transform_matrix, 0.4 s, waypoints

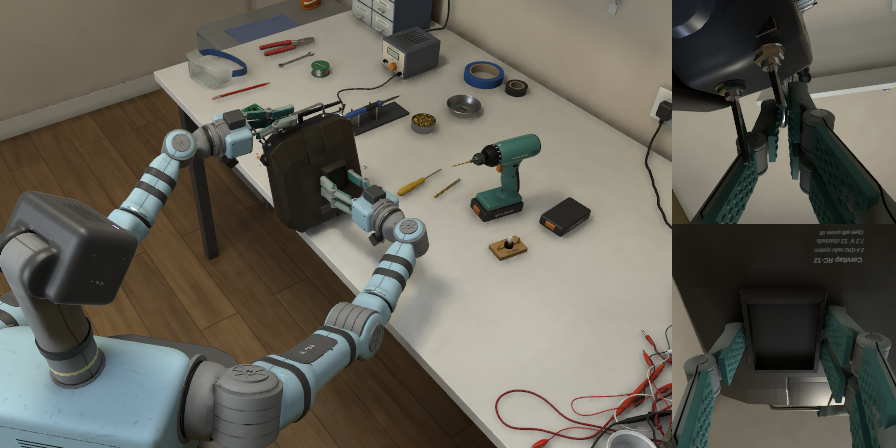R 670 -225 114, 69 72 -8, -72 69 1, 56. L 691 -111 248, 65 -75 -4, 75 64 17, 5. Camera -432 -417 1043, 72 13 -68, 18 -98 0
right matrix: -0.065 -0.720 0.691 0.670 -0.047 0.694 0.718 -0.225 -0.997 0.014 -0.079 0.114; gripper: 0.056
left matrix: 0.099 0.749 0.655 0.691 0.140 0.641 -0.755 -0.111 -0.985 0.166 -0.042 0.248; gripper: 0.005

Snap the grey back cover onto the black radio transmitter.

right matrix: -0.068 -0.710 0.700 0.673 -0.044 0.704 0.709 -0.229 -0.997 0.018 -0.079 0.112; gripper: 0.047
left matrix: 0.064 0.763 0.643 0.693 0.150 0.630 -0.762 -0.114 -0.987 0.145 -0.074 0.232; gripper: 0.000
